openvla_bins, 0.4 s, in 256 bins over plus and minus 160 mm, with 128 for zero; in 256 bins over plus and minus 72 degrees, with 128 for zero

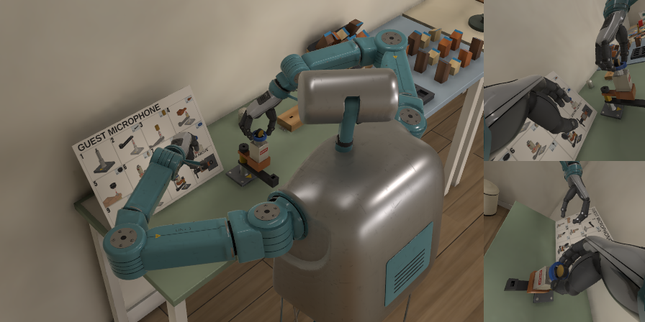R 51 -82 1799, 1 74 67, -97 16 -17, 38, tips 15 20 124, 23 73 125, 6 72 125. L -134 -12 1717, 26 40 88, 12 89 -44, 37, tips 15 -20 125, 24 -73 125, 6 -73 125. Base. Camera 1379, 0 -73 -68

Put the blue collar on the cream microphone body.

128 134 133 128 128 128 61 128 128 128 128 128 128 128 128 128 128 128 128 128 128 128 98 128 128 128 128 128 128 128 128 128 128 128 128
